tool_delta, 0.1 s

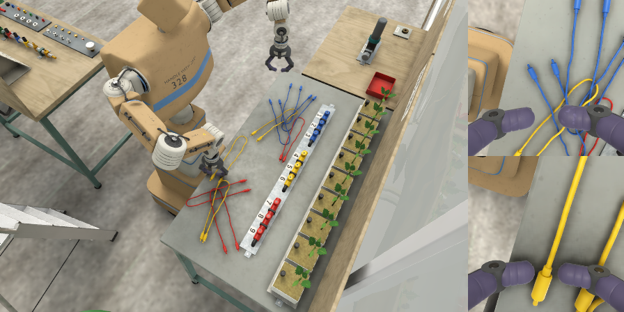R -87 1231 657, 1 100 0, 97 -1 -25, 18, tips 0 -17 130, 0 17 131. L 208 1041 1096, 6 100 -3, 98 -6 -19, 18, tips 0 18 130, 0 -17 130. Base. Camera 2083, 0 85 52, 100 0 0

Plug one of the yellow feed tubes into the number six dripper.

R500500503500500500501t500500500i500500500 L500500500500500500501t500500500i500500500 B500500500
